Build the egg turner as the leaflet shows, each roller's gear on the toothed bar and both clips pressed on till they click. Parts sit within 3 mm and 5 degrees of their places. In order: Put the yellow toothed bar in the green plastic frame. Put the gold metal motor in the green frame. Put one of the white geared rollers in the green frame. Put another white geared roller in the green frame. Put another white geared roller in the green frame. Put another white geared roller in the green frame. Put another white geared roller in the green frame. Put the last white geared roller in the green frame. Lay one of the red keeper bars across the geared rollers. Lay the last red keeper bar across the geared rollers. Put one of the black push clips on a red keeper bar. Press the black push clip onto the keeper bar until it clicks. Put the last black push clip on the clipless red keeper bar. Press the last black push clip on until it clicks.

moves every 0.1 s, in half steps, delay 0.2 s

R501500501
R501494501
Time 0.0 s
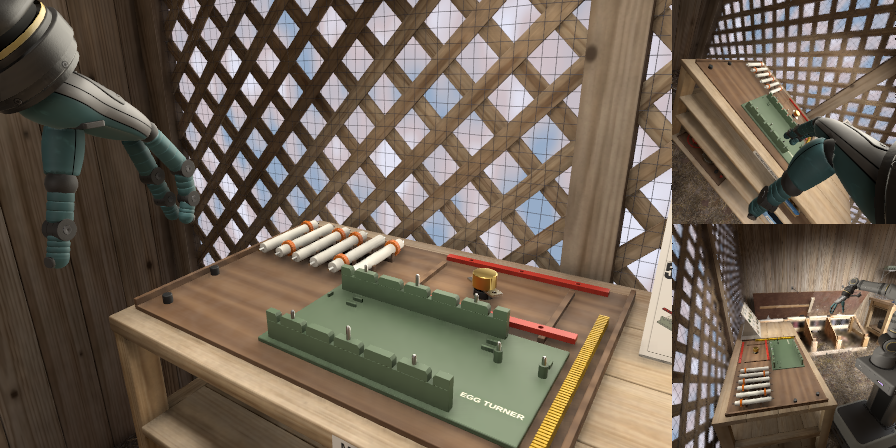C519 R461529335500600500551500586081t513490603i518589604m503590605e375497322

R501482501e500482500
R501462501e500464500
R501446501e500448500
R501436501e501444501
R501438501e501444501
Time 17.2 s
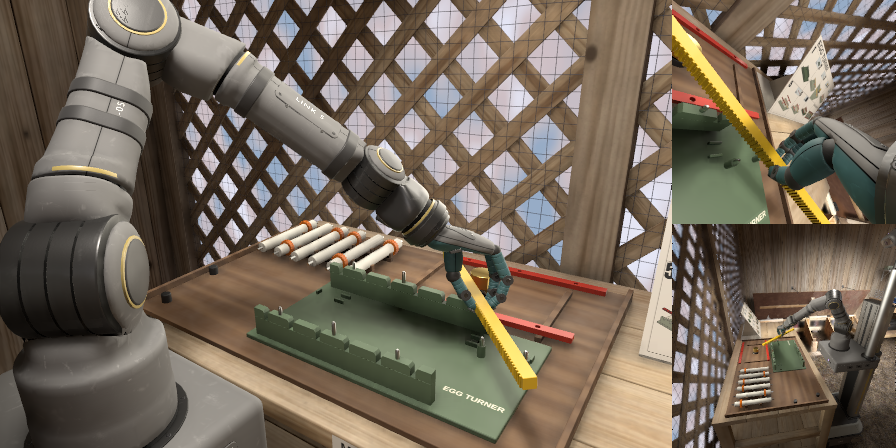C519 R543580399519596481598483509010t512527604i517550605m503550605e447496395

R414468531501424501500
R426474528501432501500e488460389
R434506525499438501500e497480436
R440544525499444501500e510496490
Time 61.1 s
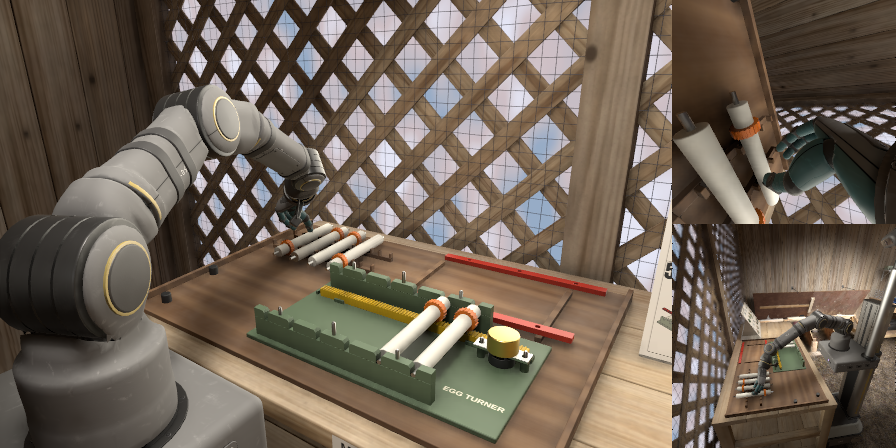C519 R478594513534582545421500561031t513517604i518561605m504561605e456522412

R504502498500500508500
R504504498499500518500
R507512498499500530500
R508518497499498533500
R507526496501498525500
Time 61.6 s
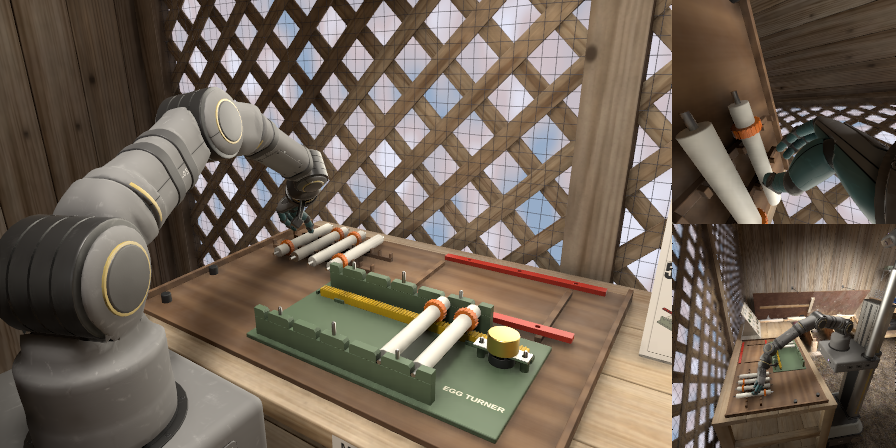C519 R478595513531583545421497561031t513517604i518561605m504561605e458523412

R504530496t500503500i500498500m500498500
R501524499t500505500i500495500m500496500
R500516500t500505500m500496500
Rt500505500i500495500m500495500
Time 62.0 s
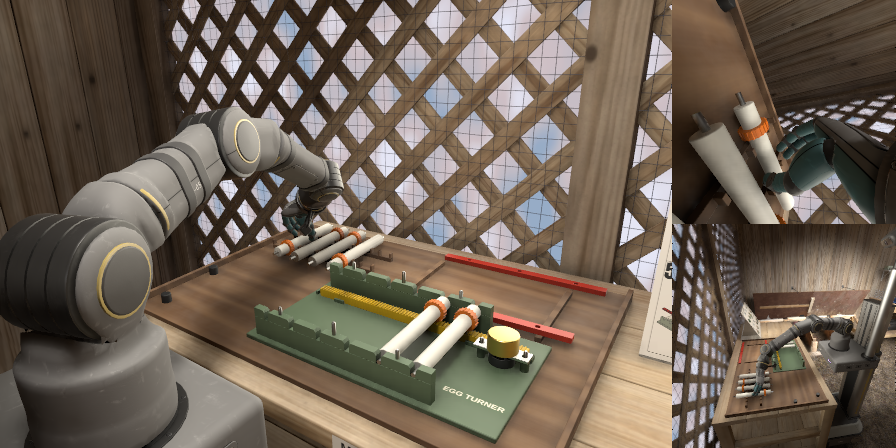C519 R479599513518587545421485560030t513518604i518561605m504560605e462530412

R501504499t500504500i500495500m500495500
R501500499t500504500i500495500m500495500
Rt500501500i500499500m499500500
Rt501506498i499497499m500499499
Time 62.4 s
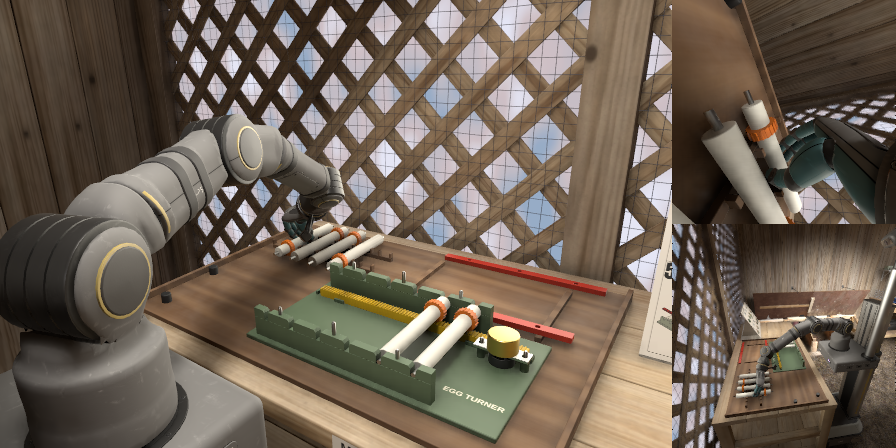C519 R479601513518587545422485560019t513523605i518555605m504555605e463531413

Rt501510497i499494498m500497499
Rt501511496i499492497m500496498
Rt501511497i500491497m500495498
R501488499
R501468499t501511497i500492498
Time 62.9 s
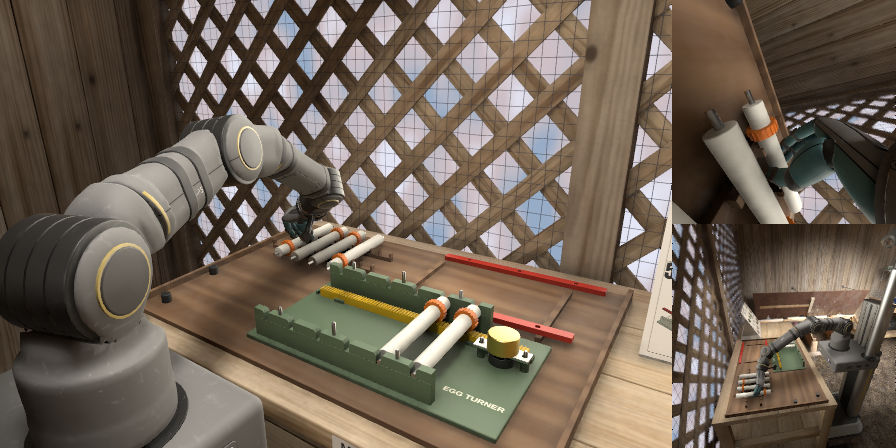C519 R479601513518587545421485560017t513525604i517555605m503555605e463531413

R505442491500510500500
R509422476500524500500
R516422454501546501500
R524444432501566501500
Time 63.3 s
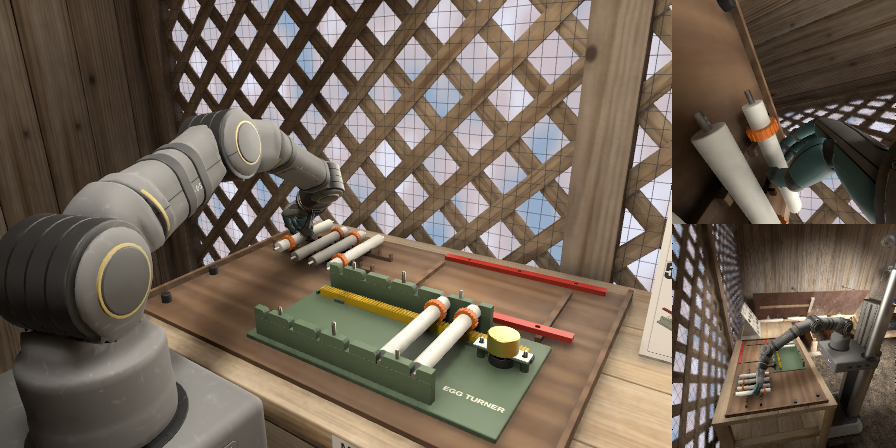C519 R479597513518587545422485561017t513525604i518554605m503554605e462528412

R527470417501578501500
R529490412497582500500
R531500407494582500500e417440468
R531500405494586500500
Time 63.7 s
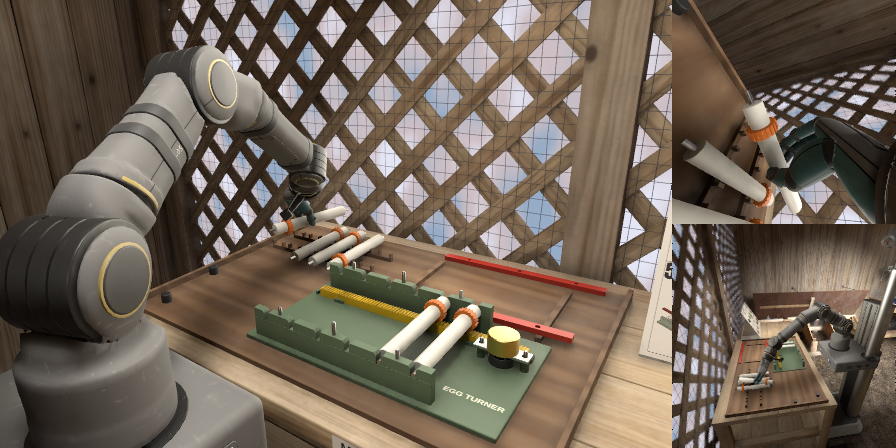C519 R483586504531587539446483582017t513525604i518554605m503554605e457508404

R535494406497590500500
R538486409500592500500
R539482410501592499500
R541482411503592497500
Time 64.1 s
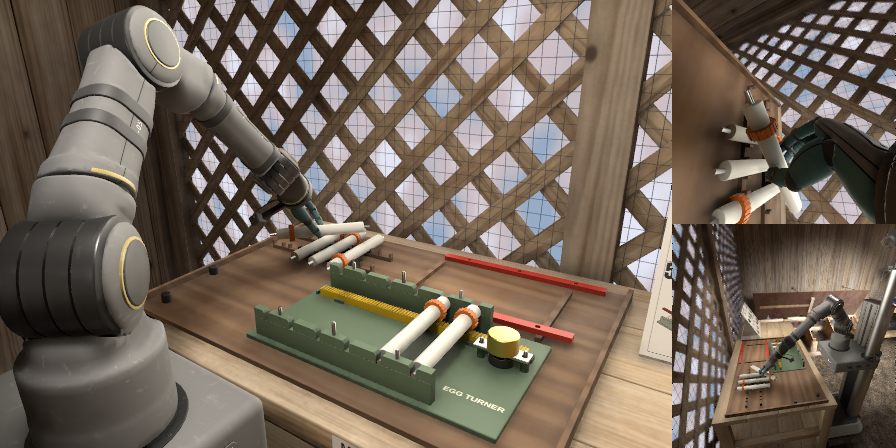C519 R488587487545588517492485599017t513525604i518554605m503554605e441500400

R539482413503592497500
R541482414503592497500
R541484414500592497500
R542484413500592497500
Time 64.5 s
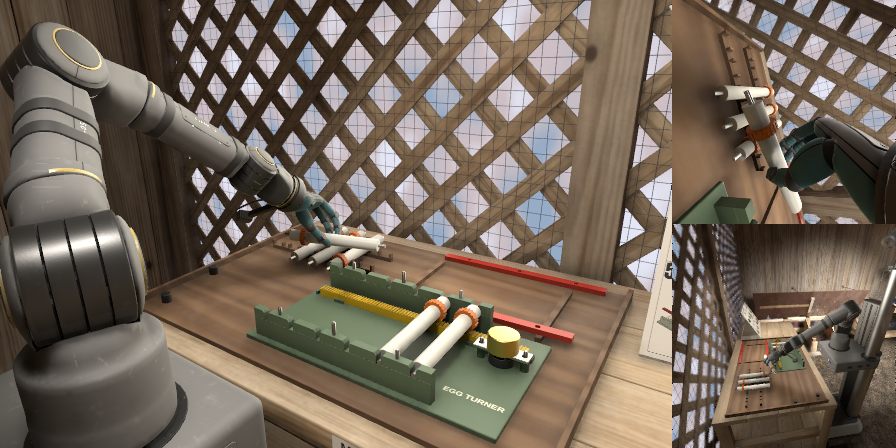C519 R495585470547588492543486589017t513525604i518554605m503554605e420506400

R542486413500592497500
R543486411500592497500
R545488410500592497500
R546488409500592497500
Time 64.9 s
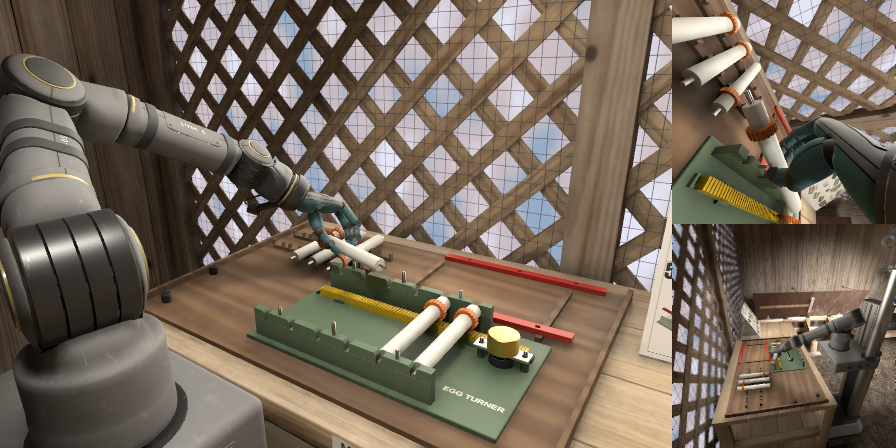C519 R501583454536588469583486554017t513525604i518554605m503554605e413513402

R548488407499592499500
R546488406499592499500
R546490406499592499500
R546494406499590499500
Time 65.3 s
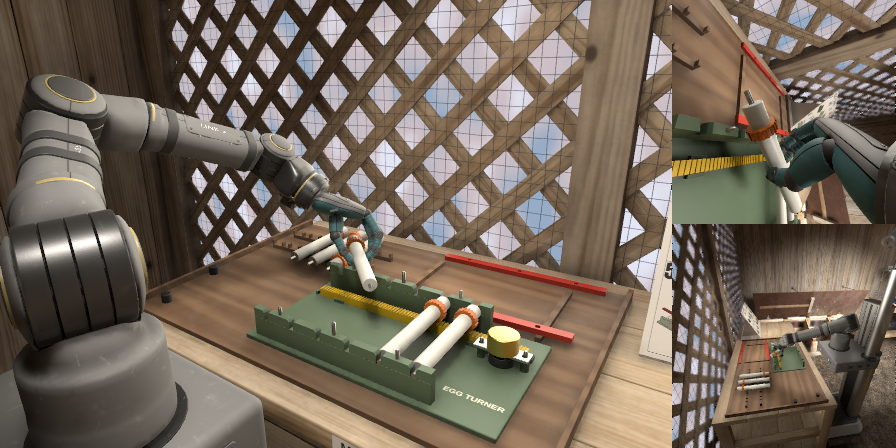C519 R508581438515588455599485504017t513525604i518554605m503554605e418519408

R542504413500582500500
R530530434500560500500
R518548459500538500500
R508550480
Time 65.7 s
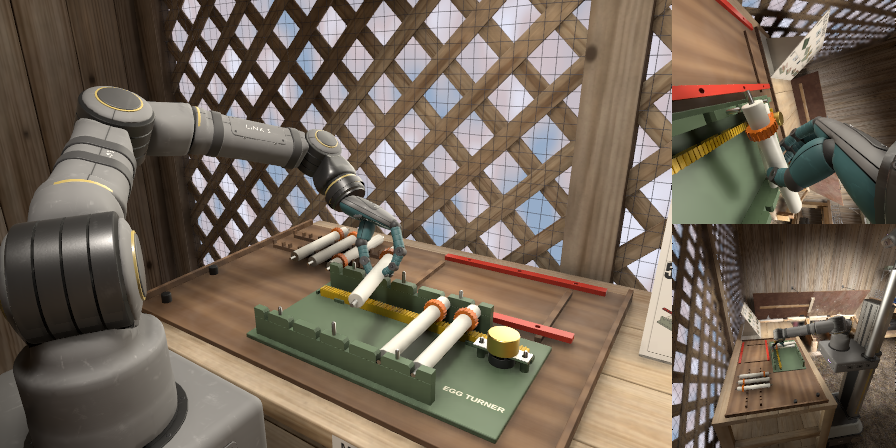C519 R514581423491588453587485454017t513525604i518554605m503554605e431523413

R504536493
hold
hold
hold
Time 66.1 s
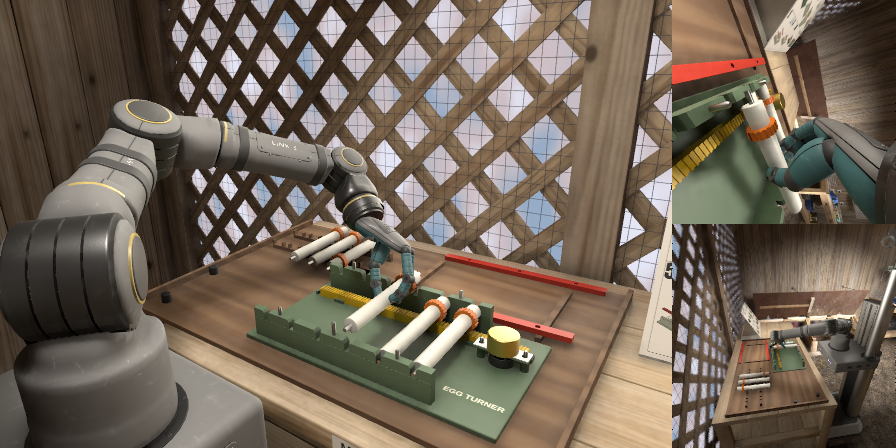C519 R516588418483588455578484440017t513525604i518554605m503554605e437527415

hold
R503514500499500501500
R504528501497500503500
R504536501
R504532501
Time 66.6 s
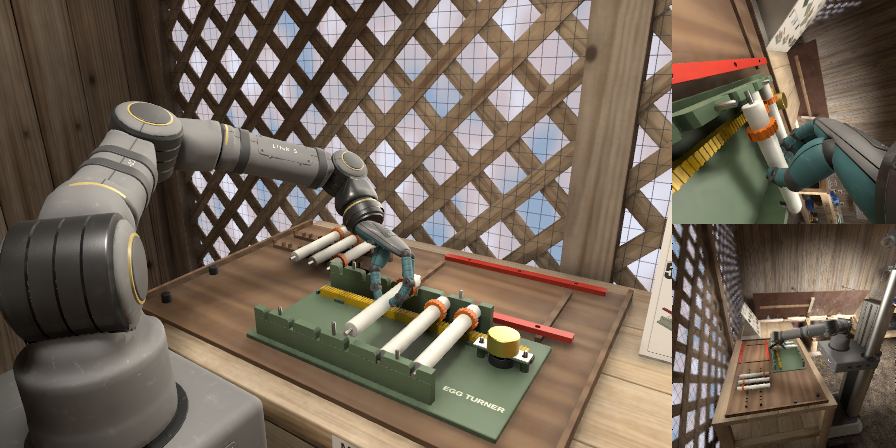C519 R516589418483588455579484440017t513525604i518554605m503554605e437528415

R503524500
R501516499
hold
hold
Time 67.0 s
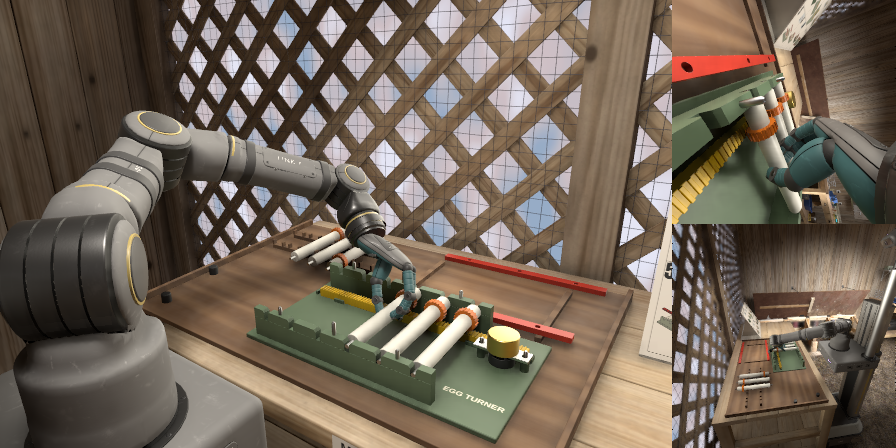C519 R517595418482587454579485440017t513525604i518554605m503554605e439531416

hold
R501504499t500506499i500496499m500498500
Rt501500500i500499500m500499500
Rt500499500i500501500m500501500
R500498500t500499500i500502500m500502500
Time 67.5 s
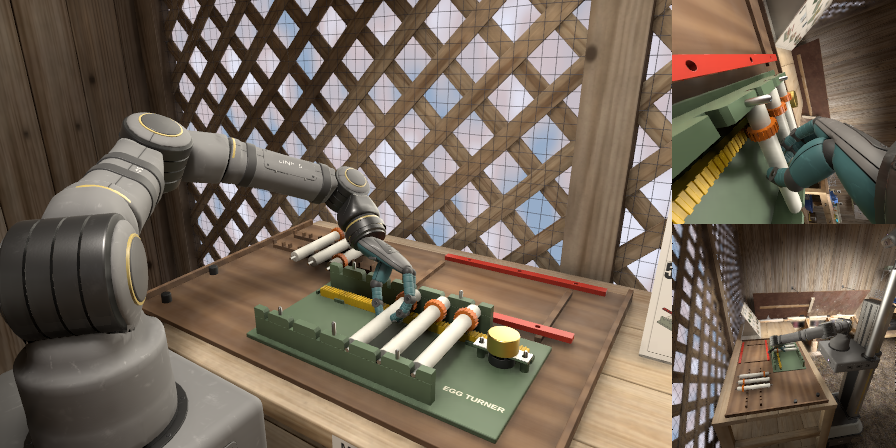C519 R517596418482587454579485440017t512524604i518554605m503554605e439531416

R500478500t500498500i500503500m500503500
R500456503500498500500t500501500i500499500m500499500
R495436517500482500500t500496500i500504500m500504500
R488432536500464500500
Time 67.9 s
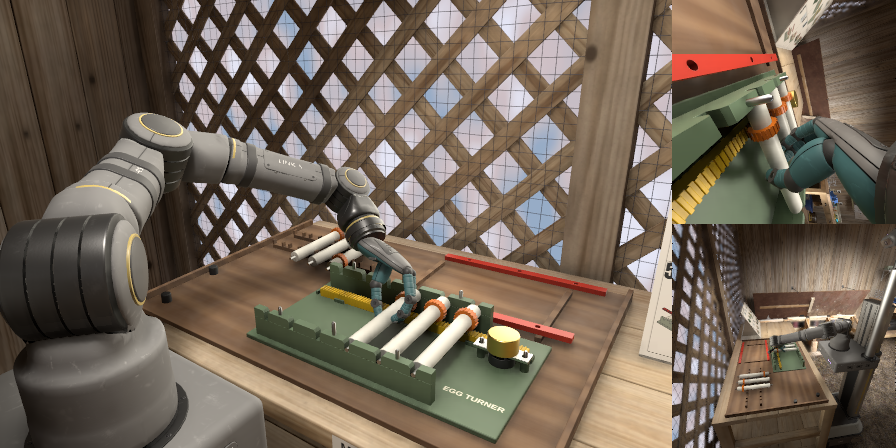C519 R517595418482587454579485440021t512522604i518556605m503556605e439531416

R479448560500440500500t500496500i500505500
R472472576499424499500
R468492586499414499500e419480475
R468500588500410500500m500501500
